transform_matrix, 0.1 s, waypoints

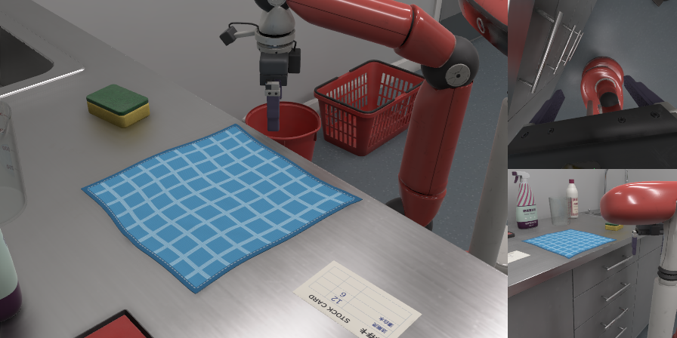R 335 44 879, 0 0 -100, 0 -100 0, 110. Camera 286 1083 1452, 7 -82 -56, -100 -7 -2
matrix: 1.000 0.000 -0.001 0.335 0.000 -1.000 -0.002 0.044 -0.001 0.002 -1.000 0.879; gripper: 0.110

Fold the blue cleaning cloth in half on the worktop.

matrix: 1.000 0.000 0.000 0.335 0.000 -1.000 -0.001 0.044 0.000 0.001 -1.000 0.890
